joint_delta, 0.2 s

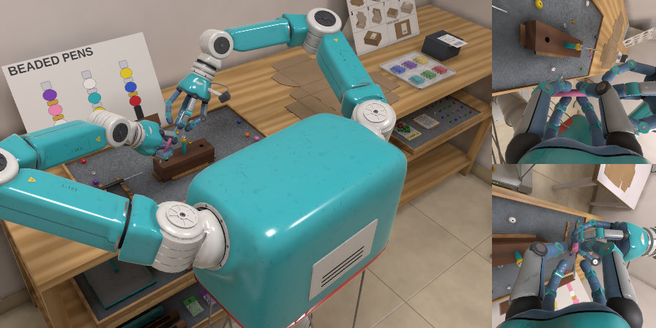R joints 105 48 -77 103 128 -54 13, 401 28 230, -13 62 -77, 58 68 45, 31, tips 0 -22 123, 22 0 123, 0 22 123, -22 0 123. L joints 103 73 -91 130 -70 25 37, 395 69 190, 15 -76 -64, 79 -29 54, 15, tips 0 13 123, 14 0 122, 0 -15 122, -15 0 123. Torso joints 336. Base. Camera -418 564 930, 56 -52 -65, -65 -76 6

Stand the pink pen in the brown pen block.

R495497500500497510503491t500505500i495500500m500495500r505500500 L500500500500500500500486t500493497i490500495m499511495r512500494 B500500500
